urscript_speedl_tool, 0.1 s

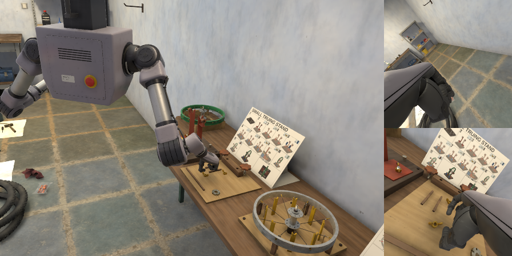R 129 818 1245, -2 100 7, 92 -1 40, 15, tips 15 25 109, 23 67 110, 5 44 74, -11 40 66, -27 37 59. L -688 588 1617, 0 100 0, 17 0 -99, 0, tips 21 -44 81, 20 -47 125, 5 -44 74, -11 -40 66, -27 -38 60. Base. Camera 871, 3 42 90, 100 -6 0

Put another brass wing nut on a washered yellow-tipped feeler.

speedl(in_tool([-0.006, 0.004, 0.006, 0.02, -0.07, -0.25]), a=5) # right
rq_move(236) # right
set_thumb([0.000, 0.000, 0.000]) # right
set_index([-0.002, -0.018, -0.001]) # right
set_middle([0.000, 0.000, 0.000]) # right
set_ring([0.000, 0.000, 0.000]) # right
set_little([0.000, 0.000, 0.000]) # right
speedl(in_tool([0.000, 0.000, 0.000, 0.00, 0.00, 0.00]), a=5) # left
rq_move(255) # left
set_thumb([0.000, 0.000, 0.000]) # left
set_index([0.000, 0.000, 0.000]) # left
set_middle([0.000, 0.000, 0.000]) # left
set_ring([0.000, 0.000, 0.000]) # left
set_little([0.000, 0.000, 0.000]) # left
set_base([0.000, 0.000, 0.00])
